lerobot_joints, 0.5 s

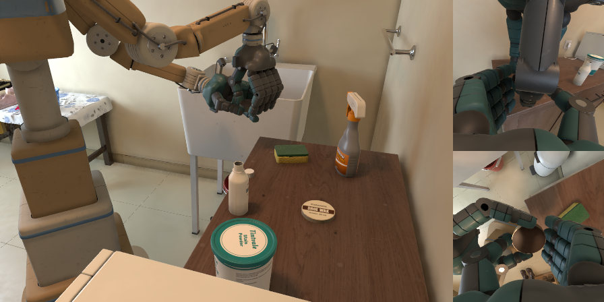R joints 41 -1 65 3 -104 84, 603 -137 152, 0 0 -100, 31 -95 0, 65, tips 0 -47 180, 43 44 183, 14 44 183, -14 44 183, -43 44 183. L joints 30 -6 39 90 -57 -13, 597 -122 127, 33 -93 -17, -93 -35 14, 65, tips 0 47 180, 43 -44 183, 14 -44 183, -14 -44 183, -43 -44 183. Torso joints 679. Camera 82 -1032 523, 38 80 -47, 90 -44 -1
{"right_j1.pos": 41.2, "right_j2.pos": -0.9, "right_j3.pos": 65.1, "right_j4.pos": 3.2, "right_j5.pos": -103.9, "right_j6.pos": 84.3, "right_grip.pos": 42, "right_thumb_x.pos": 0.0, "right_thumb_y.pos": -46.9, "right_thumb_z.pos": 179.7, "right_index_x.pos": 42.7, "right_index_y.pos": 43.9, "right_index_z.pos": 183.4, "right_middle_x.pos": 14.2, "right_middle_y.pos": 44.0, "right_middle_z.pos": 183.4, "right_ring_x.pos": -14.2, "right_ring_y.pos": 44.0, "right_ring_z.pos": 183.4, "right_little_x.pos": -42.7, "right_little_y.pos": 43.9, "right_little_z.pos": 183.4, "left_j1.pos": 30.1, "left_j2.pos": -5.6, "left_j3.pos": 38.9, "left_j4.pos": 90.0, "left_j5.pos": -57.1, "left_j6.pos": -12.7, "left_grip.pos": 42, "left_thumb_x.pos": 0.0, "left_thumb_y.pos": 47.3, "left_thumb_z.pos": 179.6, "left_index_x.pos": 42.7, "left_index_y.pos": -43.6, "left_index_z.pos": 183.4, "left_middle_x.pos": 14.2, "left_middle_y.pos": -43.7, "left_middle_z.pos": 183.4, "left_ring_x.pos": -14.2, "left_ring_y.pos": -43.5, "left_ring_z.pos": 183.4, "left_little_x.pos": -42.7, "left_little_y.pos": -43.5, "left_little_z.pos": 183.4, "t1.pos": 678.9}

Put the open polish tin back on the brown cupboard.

{"right_j1.pos": 41.2, "right_j2.pos": -0.9, "right_j3.pos": 64.9, "right_j4.pos": 3.3, "right_j5.pos": -103.7, "right_j6.pos": 84.4, "right_grip.pos": 32, "right_thumb_x.pos": 0.0, "right_thumb_y.pos": -28.9, "right_thumb_z.pos": 176.7, "right_index_x.pos": 42.7, "right_index_y.pos": 35.3, "right_index_z.pos": 182.3, "right_middle_x.pos": 14.2, "right_middle_y.pos": 35.4, "right_middle_z.pos": 182.3, "right_ring_x.pos": -14.2, "right_ring_y.pos": 35.4, "right_ring_z.pos": 182.3, "right_little_x.pos": -42.7, "right_little_y.pos": 35.3, "right_little_z.pos": 182.3, "left_j1.pos": 29.5, "left_j2.pos": -5.5, "left_j3.pos": 40.0, "left_j4.pos": 89.7, "left_j5.pos": -57.3, "left_j6.pos": -12.2, "left_grip.pos": 50, "left_thumb_x.pos": 0.0, "left_thumb_y.pos": 54.3, "left_thumb_z.pos": 179.6, "left_index_x.pos": 42.7, "left_index_y.pos": -51.3, "left_index_z.pos": 183.4, "left_middle_x.pos": 14.2, "left_middle_y.pos": -51.3, "left_middle_z.pos": 183.4, "left_ring_x.pos": -14.2, "left_ring_y.pos": -51.3, "left_ring_z.pos": 183.4, "left_little_x.pos": -42.7, "left_little_y.pos": -51.3, "left_little_z.pos": 183.4, "t1.pos": 678.9}
